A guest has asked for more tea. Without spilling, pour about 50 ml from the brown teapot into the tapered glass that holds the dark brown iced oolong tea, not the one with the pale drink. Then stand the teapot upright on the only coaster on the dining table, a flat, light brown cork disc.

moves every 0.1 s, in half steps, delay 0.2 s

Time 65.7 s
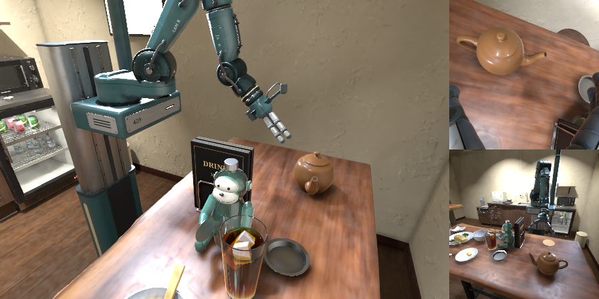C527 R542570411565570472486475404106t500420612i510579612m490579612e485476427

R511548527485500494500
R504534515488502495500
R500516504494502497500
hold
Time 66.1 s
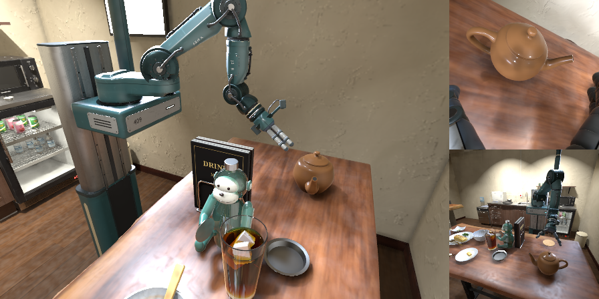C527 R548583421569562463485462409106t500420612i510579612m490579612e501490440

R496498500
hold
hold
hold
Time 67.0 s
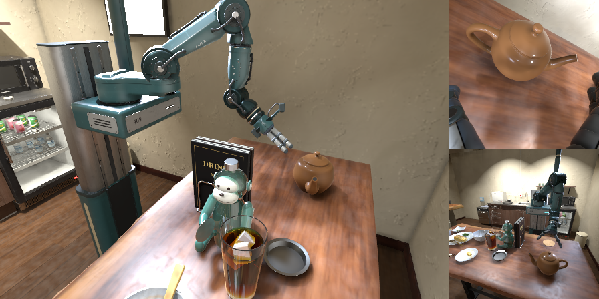C527 R548585422569560461484460410106t500420612i510579612m490579612e502493443

R507510495
R519522490
R532532483
R541538478
R543540474
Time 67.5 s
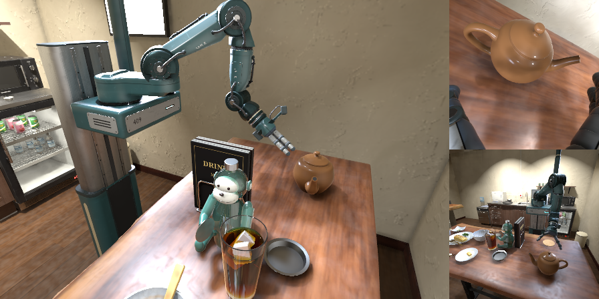C527 R550588421569560461484460410106t500420612i510579612m490579612e504496442

R539536476t500504503i500496503m500496503
R530530479t500505504i500496504m500496504
R524522484i500496504m500496504
R515512490t500507504i500495503m500495503
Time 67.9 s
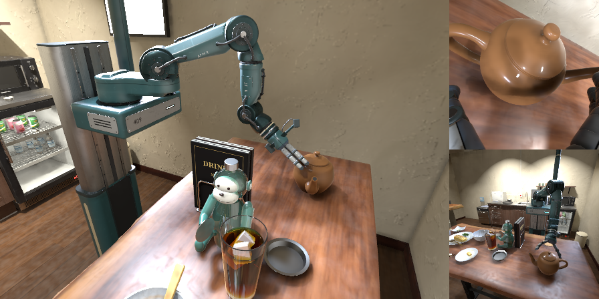C527 R560596416569560460484460410106t500421612i510578613m490578613e509506437

R507508493t500502501i500498501m500498501
hold
Rt500498499
hold
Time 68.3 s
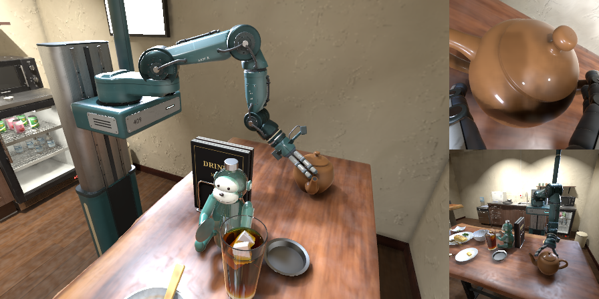C527 R564600414569560461484460410106t500427616i510573617m490573617e510510435

Rt500504503i500496503m500496503
R498498498
Rt500505503
Rt500506503i500495503m500495503
R496498500t500505503i500495503m500495503
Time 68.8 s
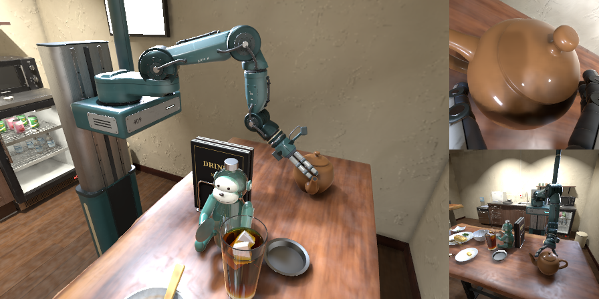C527 R565600413569560461484460410106t500429618i510571619m490571619e510510434

Ri500495503m500495503
Rt500503502i500495503m500495503
Rt500498499i500494502m500494502
Ri500499501m500494501
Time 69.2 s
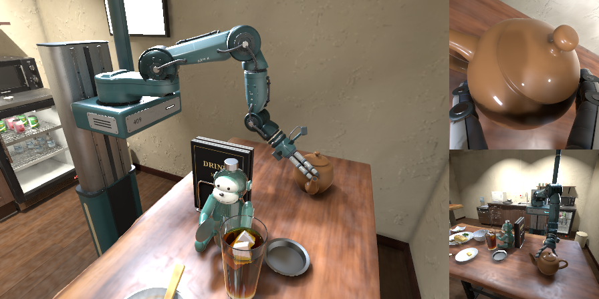C527 R564600414569560461484460410106t500434621i510566622m490566622e510510434

Rm500495500
Rm500495500
Rt500504502i500497501m500499500
Rt500519507i500485505m500488504
Rt500535508i500473506m500475505
Rt500546506i500463506m500464504
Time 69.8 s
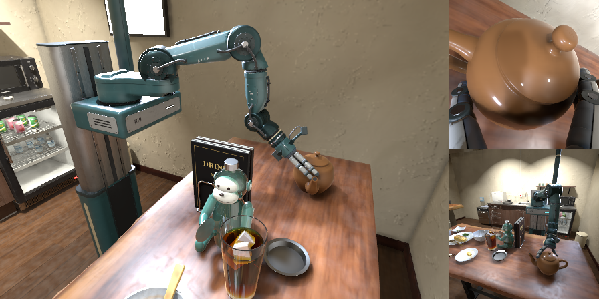C527 R564600413569560461484460410106t500432620i510565622m490559623e510510434

hold
Rt500545505i500462505m500464502
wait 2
R500494498500500498500
R498486498
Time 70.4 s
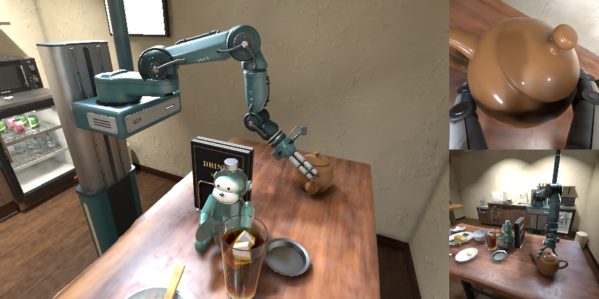C527 R564600414569560461484460410106t500436622i510562623m490557624e510510434

R498474498500500496500
R496464498499498494500
R492456495499498494500
R489448493499498494500
